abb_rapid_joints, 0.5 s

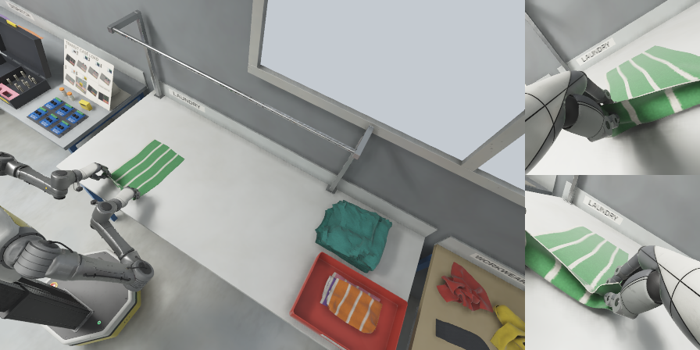R joints 21 37 -65 127 -18 -78 81, 511 -90 40, 30 14 -94, 95 0 31, 0, tips 19 52 131, 26 62 137, 6 59 136, -11 58 131. L joints 28 45 -73 127 -16 -77 92, 522 110 39, 31 -14 -94, -95 0 -31, 0, tips 20 -58 129, 27 -65 137, 6 -57 134, -11 -57 131. Torso joints 733. Base. Camera 185 -933 1461, 50 20 -84, 51 -85 11
T_ROB_R: MoveAbsJ [20.5,37.2,-64.7,127.1,-18.4,-78.3,81.1], vmax, fine, tool0;
T_ROB_R: g_MoveTo 0.0;
T_ROB_R: Set_thumb [19.1,52.1,130.9];
T_ROB_R: Set_index [26.2,62.4,136.6];
T_ROB_R: Set_middle [6.2,59.2,135.6];
T_ROB_R: Set_ring [-11.3,57.5,131.5];
T_ROB_L: MoveAbsJ [28.5,45.3,-72.8,127.1,-16.1,-76.8,92.3], vmax, fine, tool0;
T_ROB_L: g_MoveTo 0.0;
T_ROB_L: Set_thumb [20.2,-57.9,128.6];
T_ROB_L: Set_index [27.5,-65.1,137.1];
T_ROB_L: Set_middle [5.8,-56.7,133.9];
T_ROB_L: Set_ring [-11.4,-57.2,131.4];
Set_torso [732.6];
Set_base [0.0,0.0,0.0];

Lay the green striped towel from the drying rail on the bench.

T_ROB_R: MoveAbsJ [19.5,37.3,-65.1,127.6,-19.4,-78.4,81.1], vmax, fine, tool0;
T_ROB_R: g_MoveTo 9.2;
T_ROB_R: Set_thumb [16.4,38.9,134.8];
T_ROB_R: Set_index [25.1,62.5,135.3];
T_ROB_R: Set_middle [6.3,61.9,134.5];
T_ROB_R: Set_ring [-11.3,63.1,131.5];
T_ROB_L: MoveAbsJ [27.5,45.4,-73.1,127.9,-17.2,-77.3,92.3], vmax, fine, tool0;
T_ROB_L: g_MoveTo 14.7;
T_ROB_L: Set_thumb [16.2,-36.0,135.0];
T_ROB_L: Set_index [24.5,-63.3,134.6];
T_ROB_L: Set_middle [6.6,-63.4,135.6];
T_ROB_L: Set_ring [-11.4,-62.9,131.4];
Set_base [-0.2,0.1,0.0];
